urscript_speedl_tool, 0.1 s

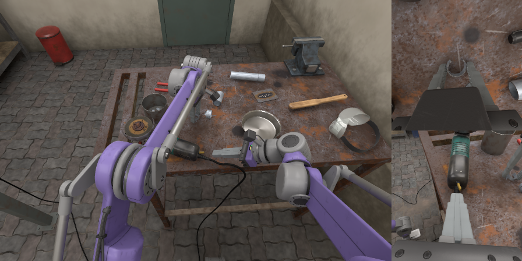R 70 590 342, -77 57 29, 35 0 94, 0. L -1 650 557, 0 100 0, 43 0 90, 36. Camera 665, 0 80 60, 100 0 0

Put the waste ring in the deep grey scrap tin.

speedl(in_tool([0.000, 0.000, 0.000, 0.00, 0.00, 0.00]), a=5) # right
rq_move(255) # right
speedl(in_tool([0.000, 0.000, 0.000, 0.00, 0.00, 0.00]), a=5) # left
rq_move(254) # left
